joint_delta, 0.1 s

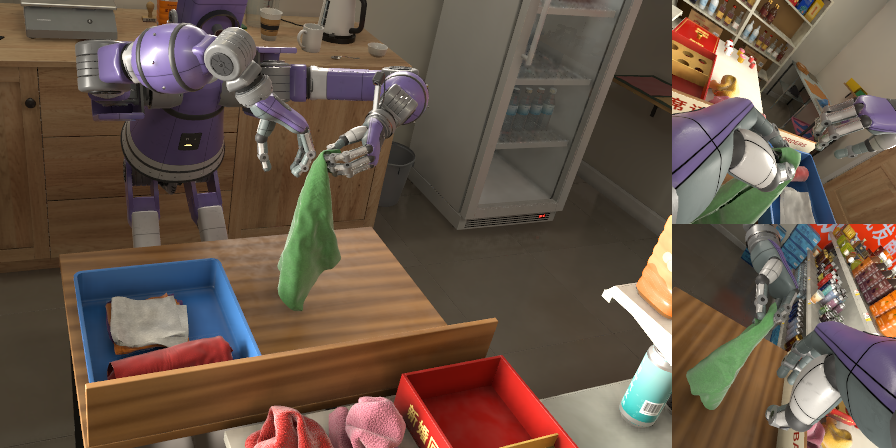R joints 149 15 -90 58 123 -74 -33, 595 28 351, 12 -2 -99, 22 98 1, 35, tips 15 22 124, 21 72 125, 4 72 125, -13 73 122. L joints 141 70 -95 106 129 -34 54, 549 139 339, -5 -95 -32, -99 1 13, 0, tips 15 -43 122, 21 -56 125, 4 -53 123, -12 -52 122. Torso joints 339. Base. Camera 1634 -404 927, -75 41 -52, 39 91 16

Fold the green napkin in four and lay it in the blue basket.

R503531488551487521555498t500500500i500500500m500500500r500501500 L495498525482503468419500t501489496i499509497m500502499r500500500 B500500500
